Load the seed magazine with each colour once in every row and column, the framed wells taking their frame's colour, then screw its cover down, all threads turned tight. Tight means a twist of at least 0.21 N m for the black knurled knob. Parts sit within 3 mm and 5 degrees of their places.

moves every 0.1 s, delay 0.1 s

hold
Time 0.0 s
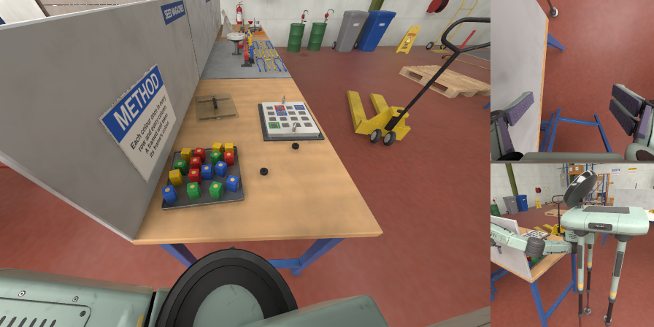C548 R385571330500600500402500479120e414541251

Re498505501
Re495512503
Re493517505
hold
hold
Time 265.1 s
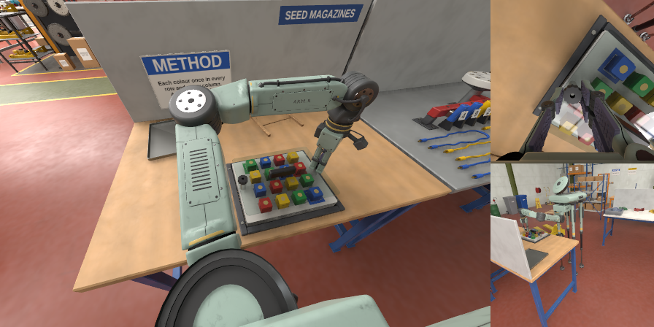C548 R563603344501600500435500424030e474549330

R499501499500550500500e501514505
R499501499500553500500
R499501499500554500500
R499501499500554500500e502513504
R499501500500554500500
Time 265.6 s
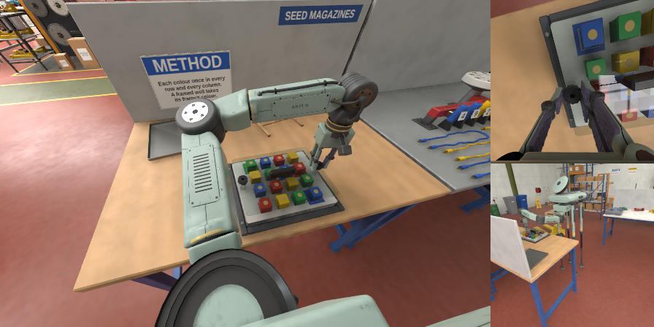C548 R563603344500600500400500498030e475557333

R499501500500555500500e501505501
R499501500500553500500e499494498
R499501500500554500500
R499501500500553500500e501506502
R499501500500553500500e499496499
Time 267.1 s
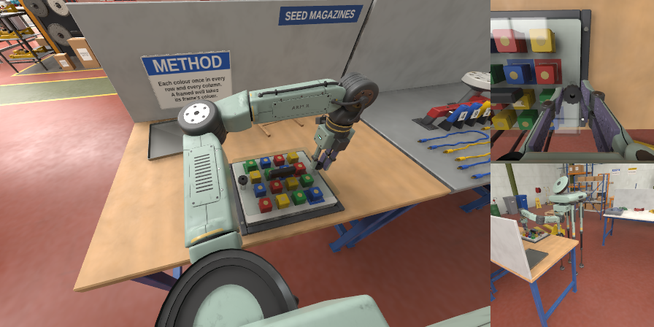C548 R563603344499600500599501512030e475558333

R500501500500543500500e498492498
R500501500500532500500
R500501500500525500500e499501500
R500501500500524500500
R500501499500524500500
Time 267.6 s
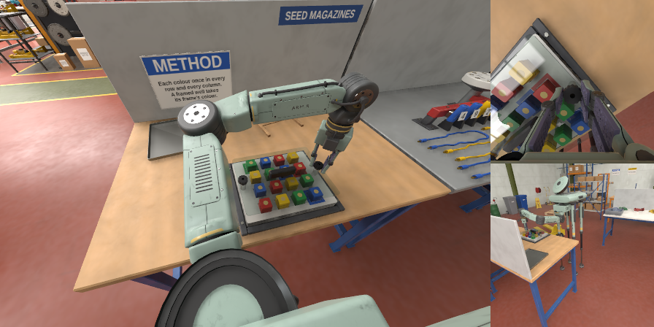C548 R563603344500600500588500453030e475558333

R500501499500523500500e500505501
R500501499500517500500
hold
hold
R500500500500500500500
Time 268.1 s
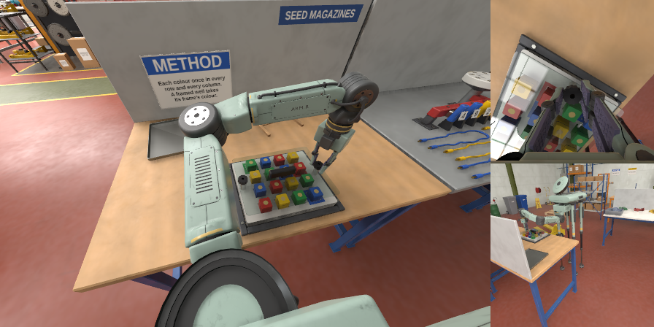C548 R563603344500600501569500428030e475560333

hold
hold
hold
R500500500500500500520
hold
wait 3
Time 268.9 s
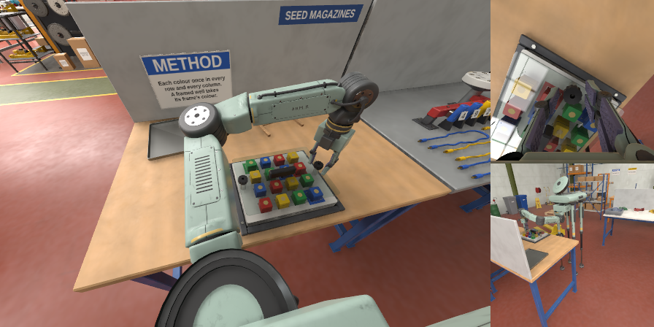C548 R563603344500600501569500428045e475560333

hold
hold
R500497500
R499493499500501500500
R499483499
R500473500
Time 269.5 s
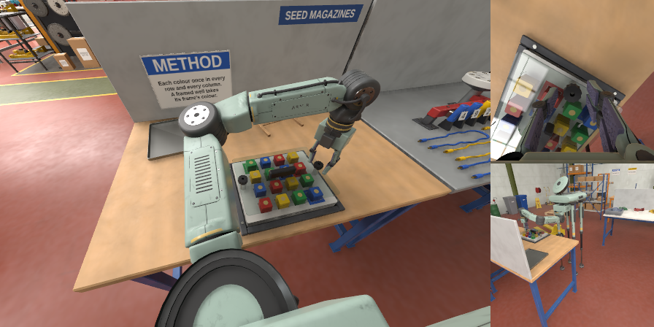C548 R563601344500600501569500427050e475559333

R501466500e505483497
R500466500e505481496
R500472500e505483496
R500481500
R500490500
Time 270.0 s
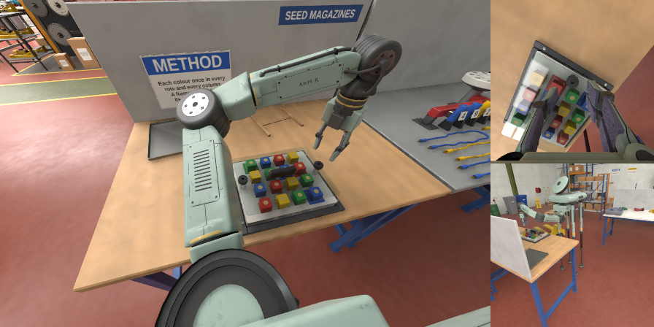C548 R563585344500600501569500427050e477551332

hold
hold
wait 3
R500501500
hold
hold
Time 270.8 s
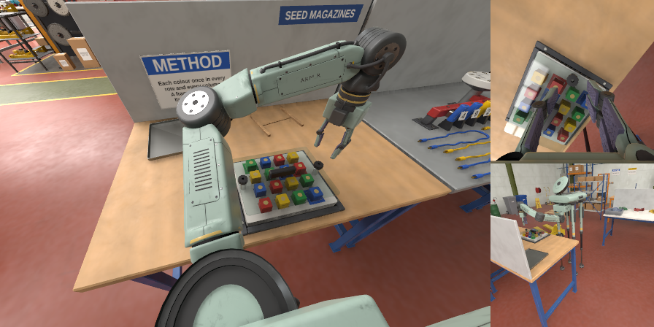C548 R563583344500600501569500427050e478550331

hold
hold
hold
hold
hold
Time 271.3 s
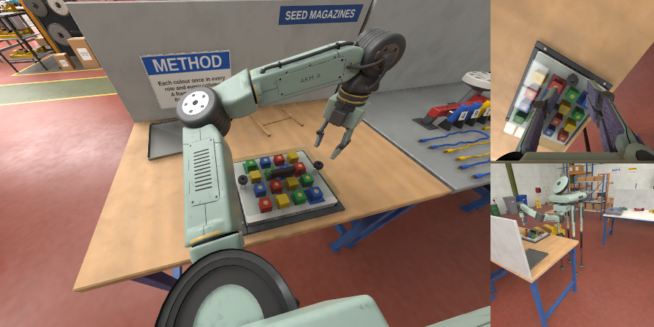C548 R563584344500600501569500427050e478550331

hold
hold
hold
hold
hold
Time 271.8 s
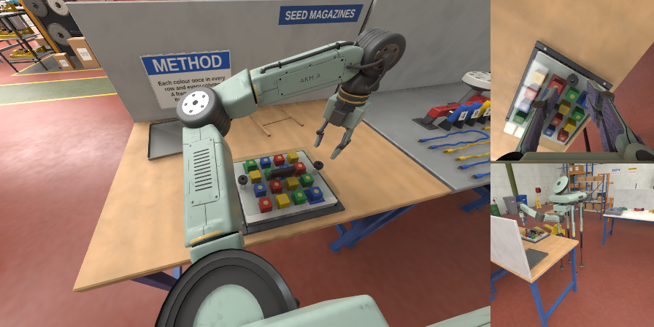C548 R563584344500600501569500427050e478550331

done
